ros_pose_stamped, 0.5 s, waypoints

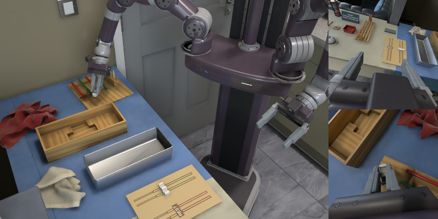R 291 -574 84, 61 13 -79, 21 -98 0, 17. L 382 230 277, 79 -39 -47, -44 -90 2, 94. Base. Camera 1156 295 971, -66 -38 -65, -50 87 0
right_pose: {position: {x: 0.2914, y: -0.5742, z: 0.0839}, orientation: {x: -0.940, y: -0.100, z: -0.326, w: 0.035}}
right_gripper: {position: 0.0170}
left_pose: {position: {x: 0.3821, y: 0.2296, z: 0.2767}, orientation: {x: 0.836, y: -0.188, z: 0.501, w: 0.123}}
left_gripper: {position: 0.0940}
base: {forward: 0.0000, left: 0.0000, turn_left: 0.000}

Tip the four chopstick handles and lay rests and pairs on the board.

right_pose: {position: {x: 0.3484, y: -0.4682, z: 0.1337}, orientation: {x: -0.929, y: -0.168, z: -0.324, w: 0.062}}
right_gripper: {position: 0.0000}
left_pose: {position: {x: 0.3822, y: 0.2303, z: 0.2765}, orientation: {x: 0.836, y: -0.188, z: 0.501, w: 0.124}}
